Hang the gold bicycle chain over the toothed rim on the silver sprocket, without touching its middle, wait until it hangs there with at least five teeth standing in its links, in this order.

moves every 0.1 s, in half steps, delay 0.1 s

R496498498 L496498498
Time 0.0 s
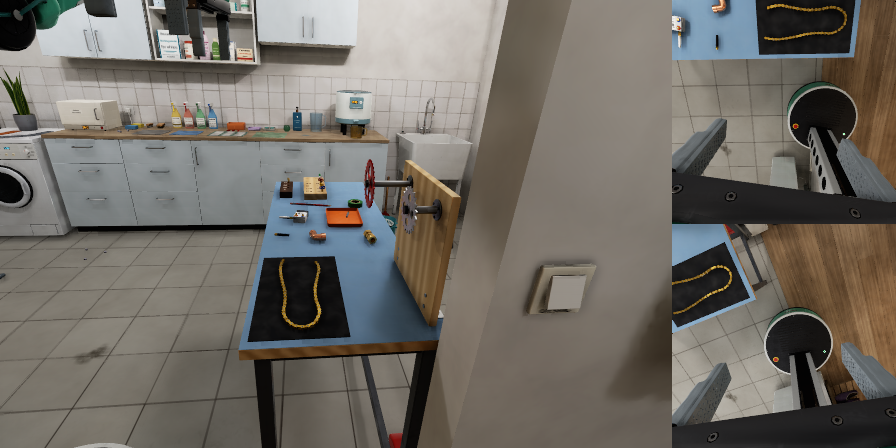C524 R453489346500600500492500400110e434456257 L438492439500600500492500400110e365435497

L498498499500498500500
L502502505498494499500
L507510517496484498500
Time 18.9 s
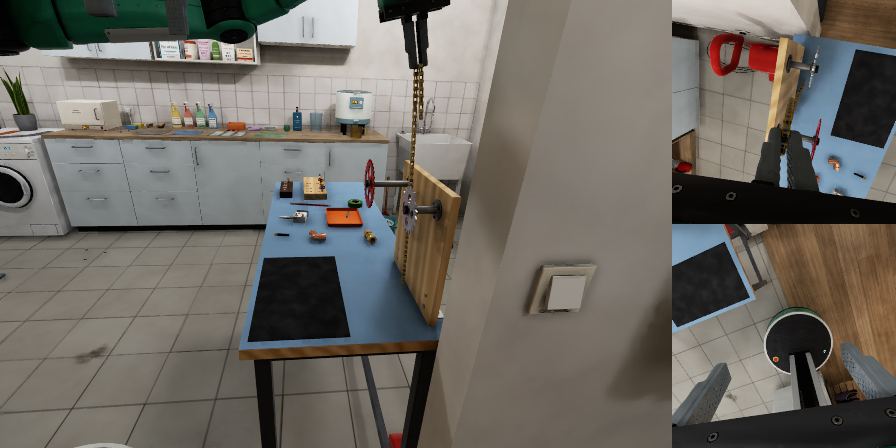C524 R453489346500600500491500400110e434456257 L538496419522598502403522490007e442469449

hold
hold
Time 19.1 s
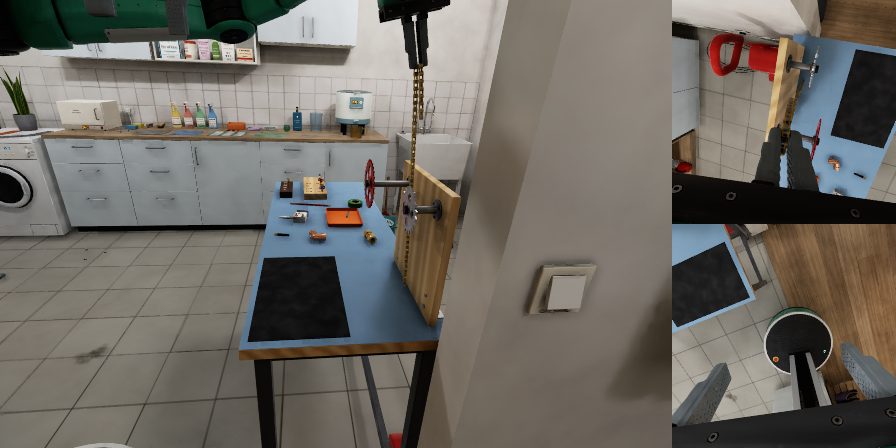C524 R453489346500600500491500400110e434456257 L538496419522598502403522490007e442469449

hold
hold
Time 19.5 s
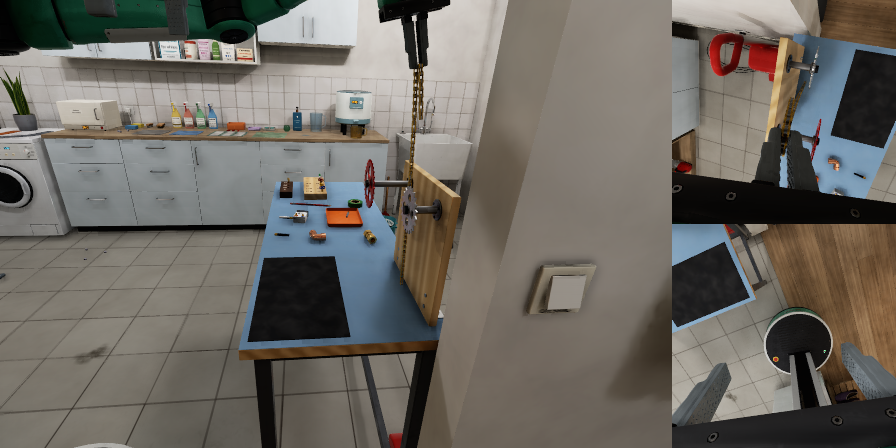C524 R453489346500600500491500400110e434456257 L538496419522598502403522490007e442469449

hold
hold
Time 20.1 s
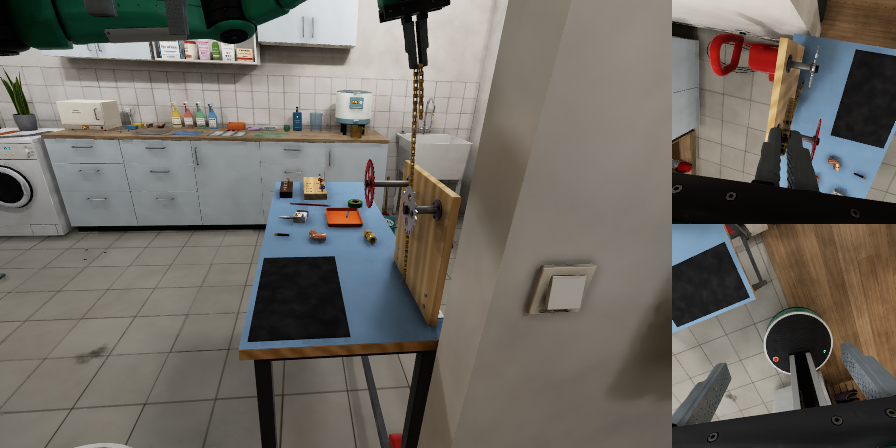C524 R453489346500600500491500400110e434456257 L538496419522598502403522490007e442469449

hold
L495496497
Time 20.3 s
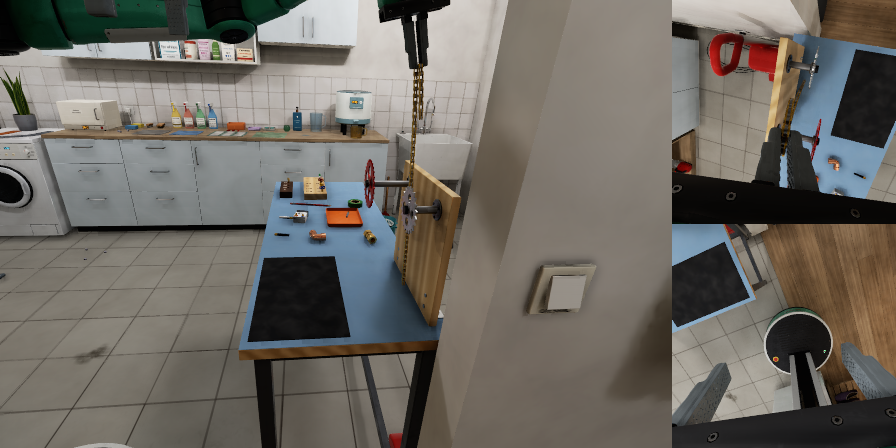C524 R453489346500600500491500400110e434456257 L538496419522598502403522490007e442469449

L493496496
L491496496
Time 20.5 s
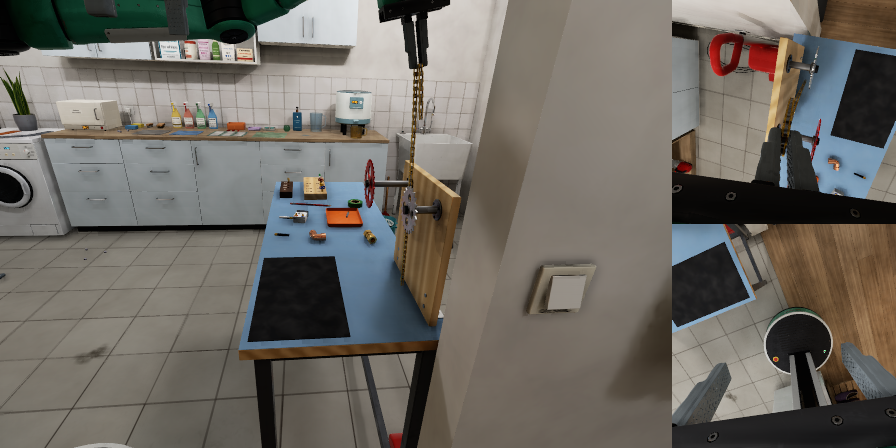C524 R453489346500600500491500400110e434456257 L538496419522598502403522490007e442469449

L489496495e502492496
L487496496e500492500
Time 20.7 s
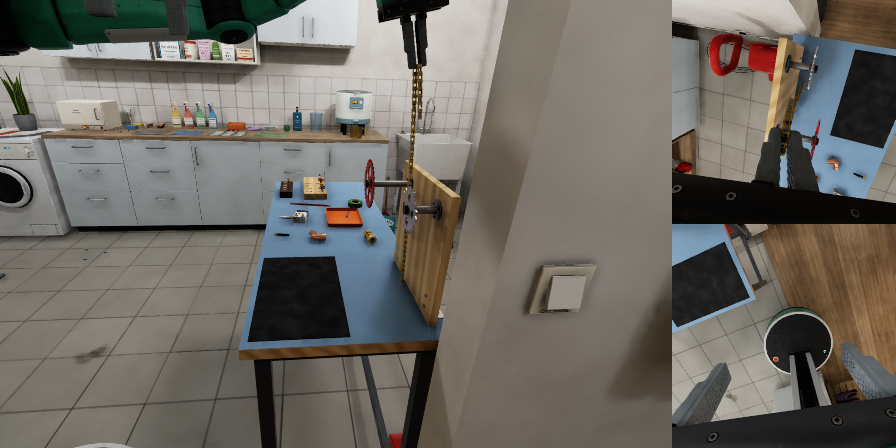C524 R453489346500600500491500400110e434456257 L537496419522598502403522490007e441469450

L485494495500500500500e501500498
L483496494e501508498
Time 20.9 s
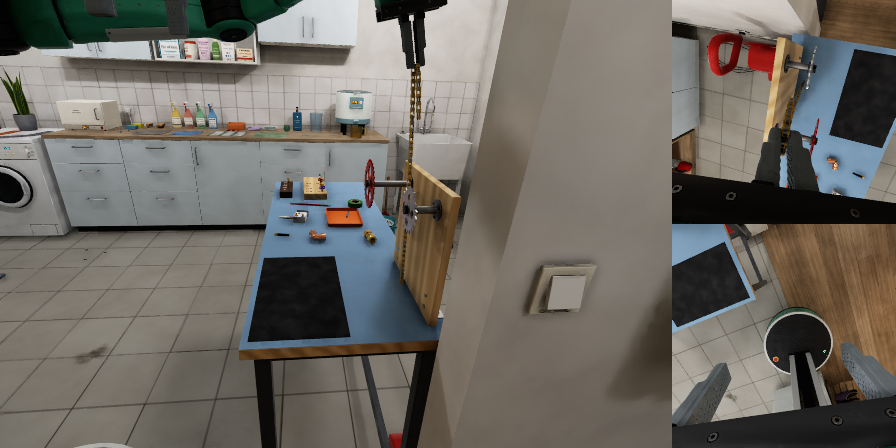C524 R453489346500600500491500400110e434456257 L536495419522598502403522490007e441468451

L483496494e500506500
L485496495
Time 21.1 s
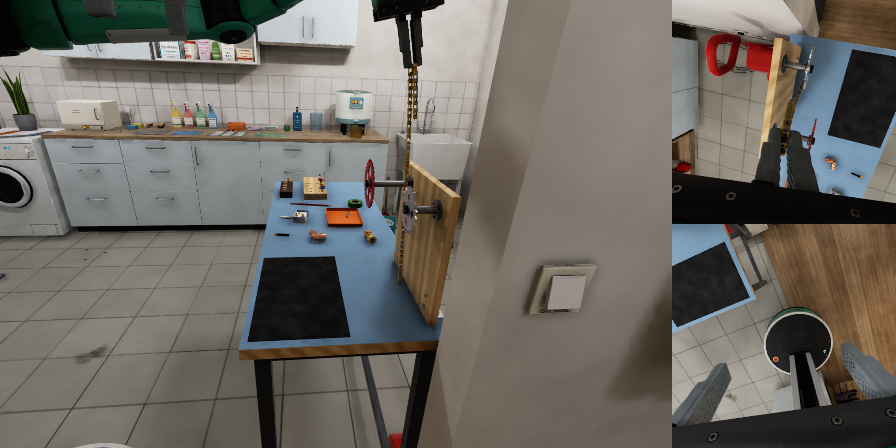C524 R453489346500600500492500400110e434456257 L535495418522598502403522490007e440469452

L485496495
L487496496
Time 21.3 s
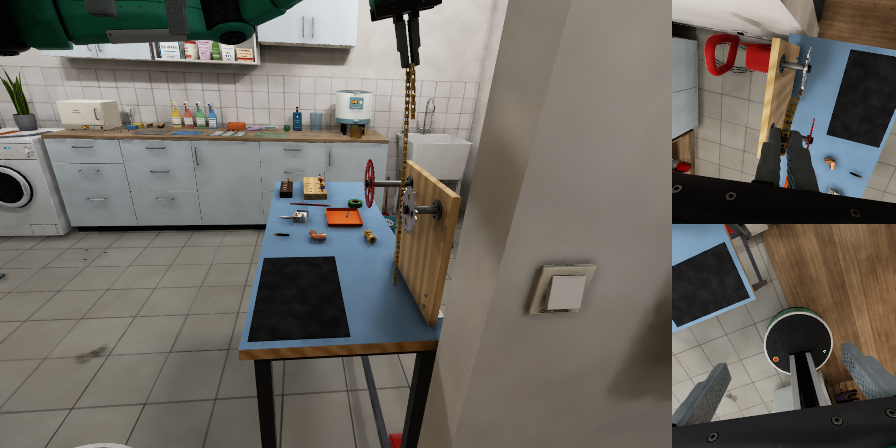C524 R453489346500600500492500400110e434456257 L534495418522598502403522490007e440469453

L489496495
L491496496
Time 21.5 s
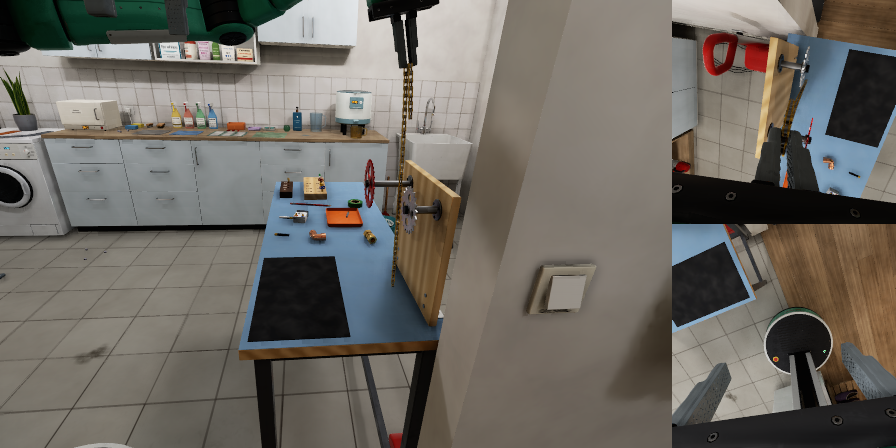C524 R453489346500600500492500400110e434456257 L533495418522598502403522490007e440470454

L491496496
hold
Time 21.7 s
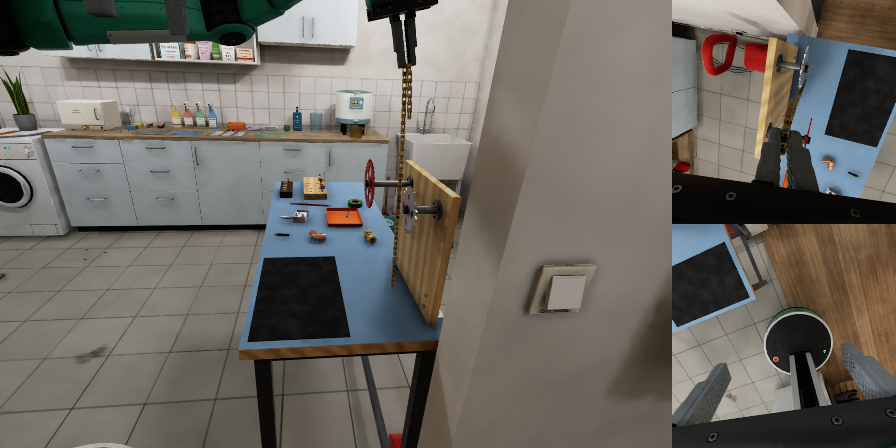C524 R453489346500600500492500400110e434456257 L532495418522598502403522490007e439470454

hold
hold
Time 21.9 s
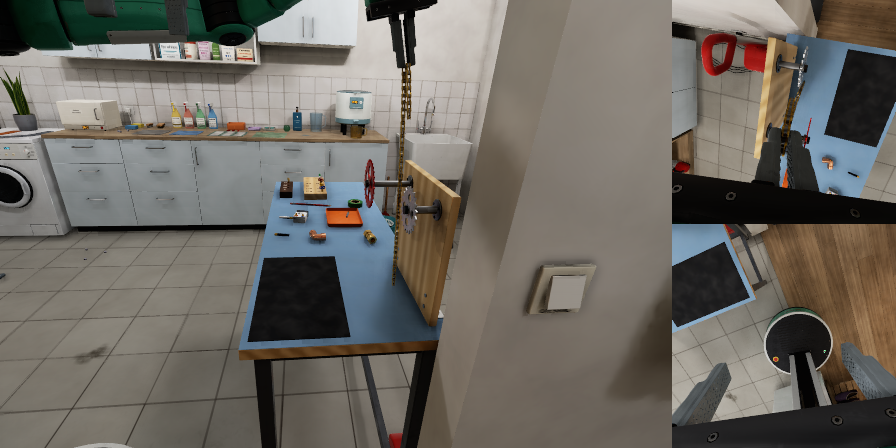C524 R453489346500600500492500400110e434456257 L532495418522598502403522490007e439470454

hold
hold
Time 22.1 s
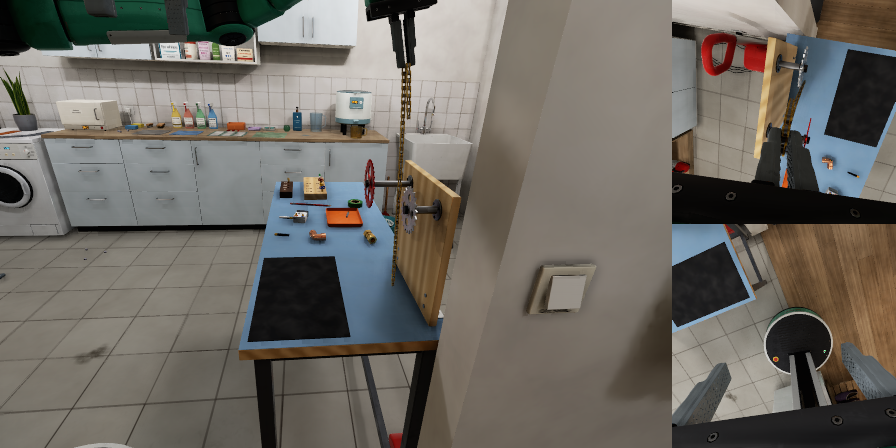C524 R453489346500600500491500400110e434456257 L532495418522598502403522490007e439470454

hold
hold
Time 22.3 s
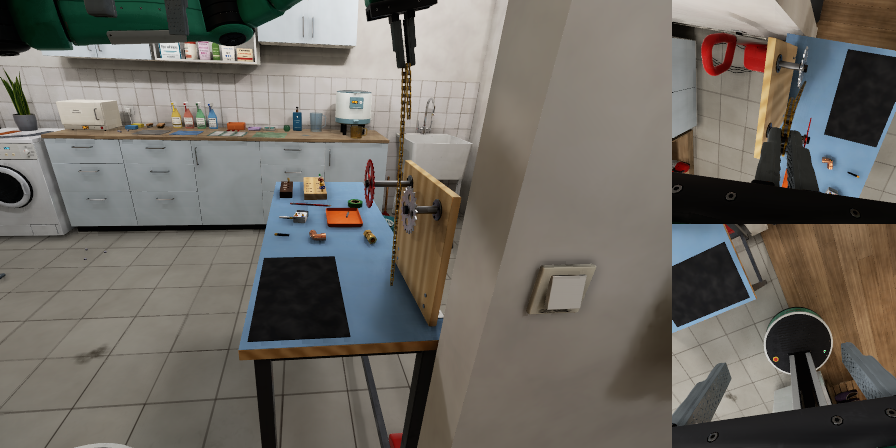C524 R453489346500600500491500400110e434456257 L532495418522598502403522490007e439470454

hold
hold
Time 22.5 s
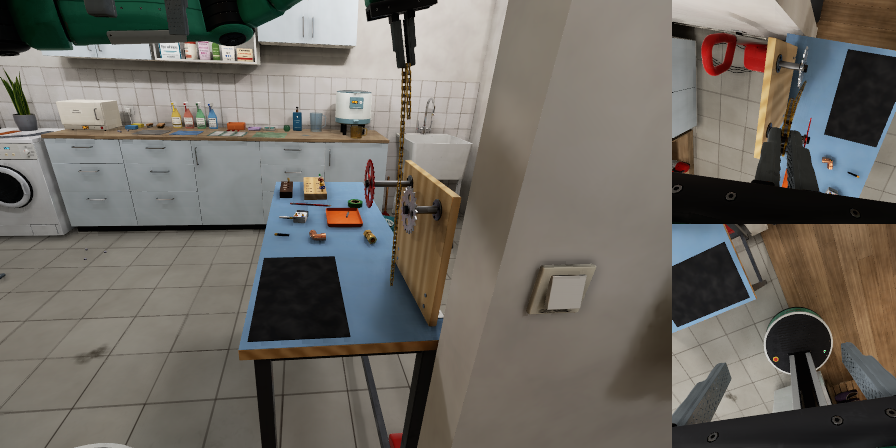C524 R453489346500600500491500400110e434456257 L532495418522598502403522490007e439470454

hold
hold
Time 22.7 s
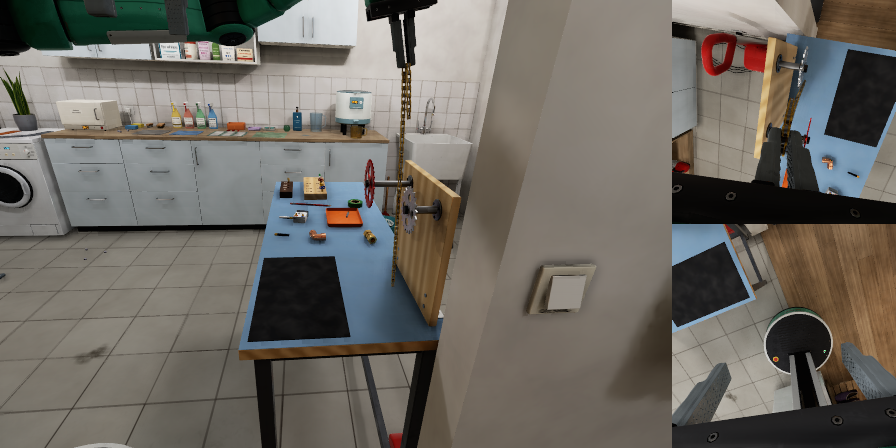C524 R453489346500600500491500400110e434456257 L532495418522598502403522490007e439470454

hold
hold
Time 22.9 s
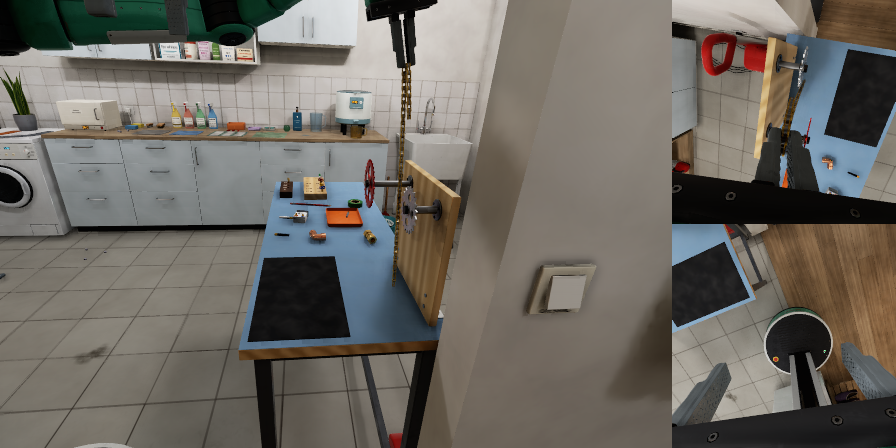C524 R453489346500600500491500400110e434456257 L532495418522598502403522490007e439470454

hold
hold
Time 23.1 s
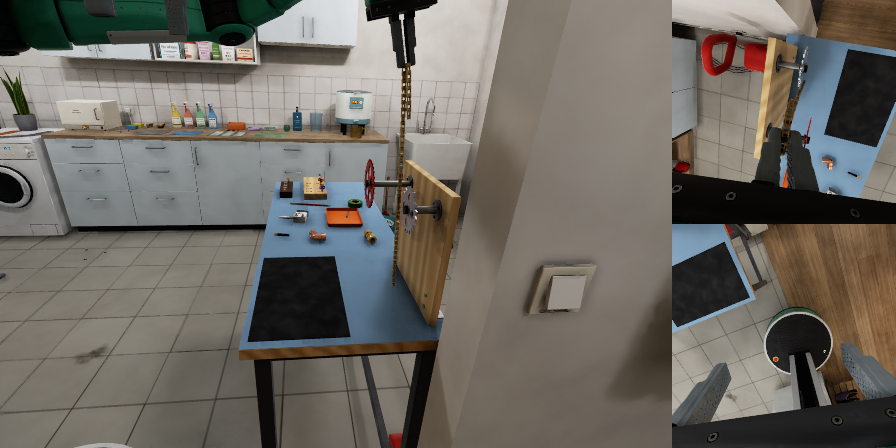C524 R453489346500600500492500400110e434456257 L532495418522598502403522490007e439470454

hold
L497496496
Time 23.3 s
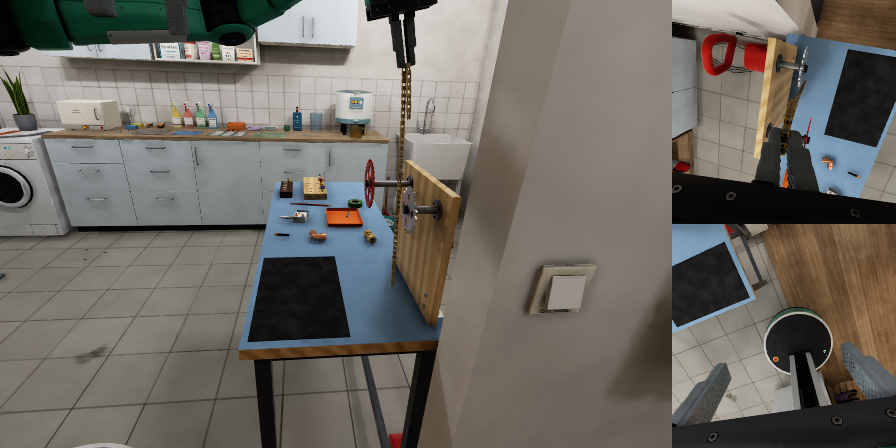C524 R453489346500600500492500400110e434456257 L532495418522598502403522490007e439470454

hold
L498496495
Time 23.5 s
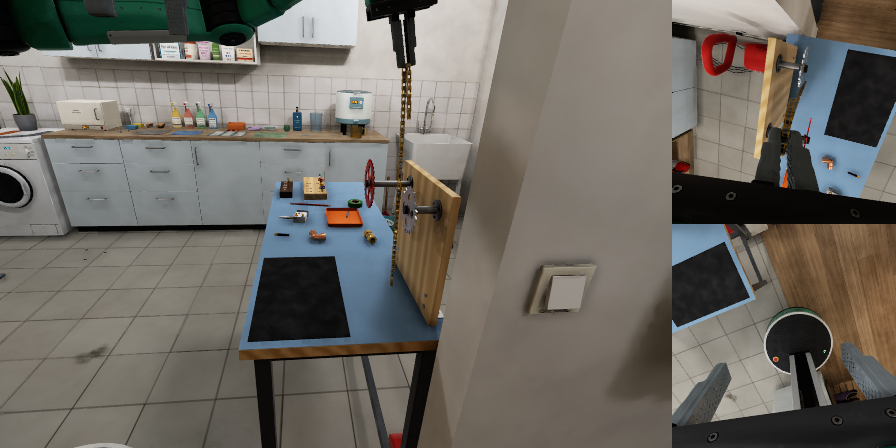C524 R453489346500600500491500400110e434456257 L532495418522598502403522490007e439470454

L498496495500498500500
L499496493
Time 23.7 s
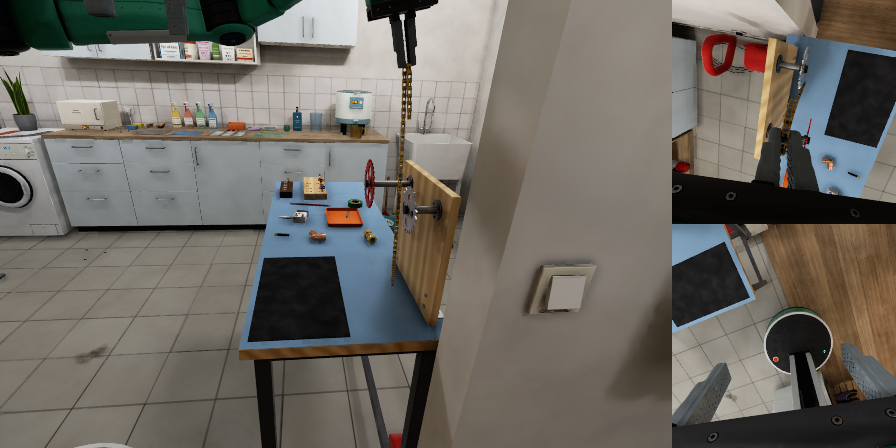C524 R453489346500600500492500400110e434456257 L532495417522598502403522490007e440470454

L499496488
L498496486
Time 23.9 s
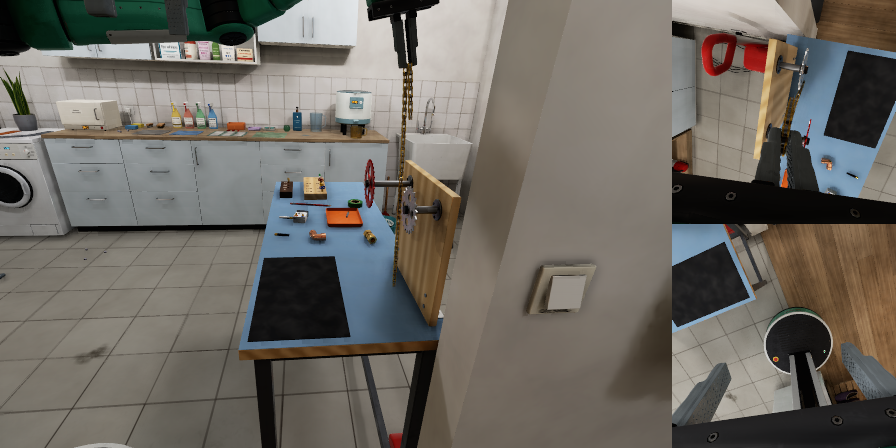C524 R453489346500600500492500400110e434456257 L533495417521598502403521489007e440470453

L499496484
L499496484
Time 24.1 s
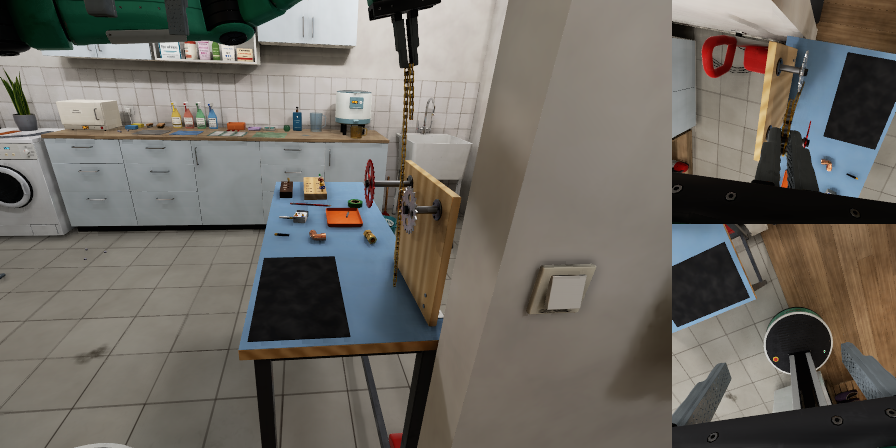C524 R453489346500600500491500400110e434456257 L533495415521598502403521489007e441470452

L500496482
L498496481
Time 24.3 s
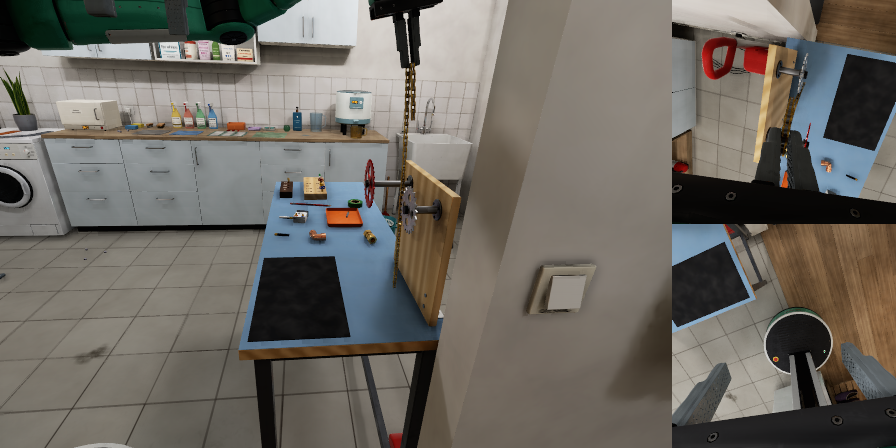C524 R453489346500600500491500400110e434456257 L533495414521598502403521489007e441470451

L498496481
L496496480
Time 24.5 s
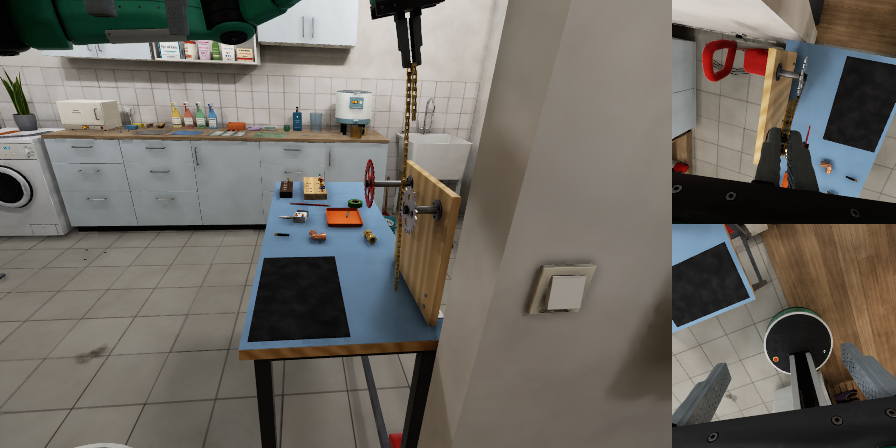C524 R453489346500600500491500400110e434456257 L534495412521598502403521489007e442469449

L497498483
L497498483
